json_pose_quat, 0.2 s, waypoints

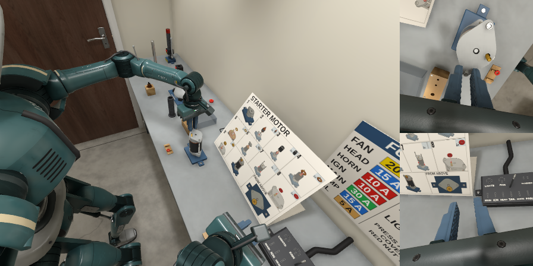R 533 -330 198, 75 19 -64, 24 -97 -1, 24. L 540 112 147, 0 0 -100, -97 -24 0, 14. Base. Camera 352 -404 673, 28 64 -71, 93 -37 3
{"right": {"position": [0.533, -0.330, 0.198], "rotation": [0.054, -0.898, -0.107, -0.422], "gripper": 0.024}, "left": {"position": [0.540, 0.112, 0.147], "rotation": [0.000, -0.788, 0.616, 0.001], "gripper": 0.014}, "base": [0.000, 0.000, 0.000]}

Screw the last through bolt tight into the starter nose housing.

{"right": {"position": [0.533, -0.331, 0.198]}, "left": {"position": [0.540, 0.113, 0.147], "rotation": [0.000, -0.908, 0.419, 0.001]}}
